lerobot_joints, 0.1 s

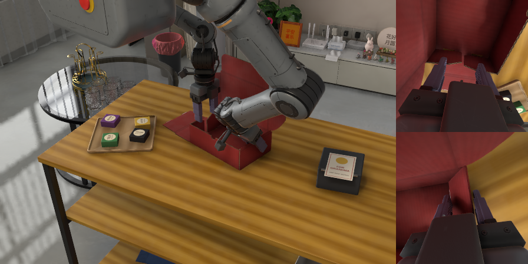R joints 29 31 -95 87 18 -59 82, 402 -119 47, 57 -4 -82, -5 -100 2, 44. L joints 56 20 -102 79 -59 -26 52, 395 92 81, 0 0 -100, -100 5 0, 60. Torso joints 646. Base. Camera -628 -902 933, 59 60 -54, 69 -72 -4
{"right_j1.pos": 28.5, "right_j2.pos": 30.8, "right_j3.pos": -95.4, "right_j4.pos": 87.4, "right_j5.pos": 17.6, "right_j6.pos": -58.7, "right_j7.pos": 81.7, "right_grip.pos": 47, "left_j1.pos": 56.5, "left_j2.pos": 19.7, "left_j3.pos": -102.2, "left_j4.pos": 78.6, "left_j5.pos": -59.3, "left_j6.pos": -26.1, "left_j7.pos": 52.2, "left_grip.pos": 64, "t1.pos": 646.3, "forward.pos": 0.0, "left.pos": 0.0, "turn_left.pos": 0.0}

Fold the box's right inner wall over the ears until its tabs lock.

{"right_j1.pos": 29.6, "right_j2.pos": 28.8, "right_j3.pos": -98.1, "right_j4.pos": 84.9, "right_j5.pos": 19.3, "right_j6.pos": -64.0, "right_j7.pos": 78.9, "right_grip.pos": 18, "left_j1.pos": 55.7, "left_j2.pos": 19.1, "left_j3.pos": -102.7, "left_j4.pos": 76.7, "left_j5.pos": -58.3, "left_j6.pos": -25.6, "left_j7.pos": 51.1, "left_grip.pos": 66, "t1.pos": 645.2, "forward.pos": 0.0, "left.pos": 0.0, "turn_left.pos": 0.0}
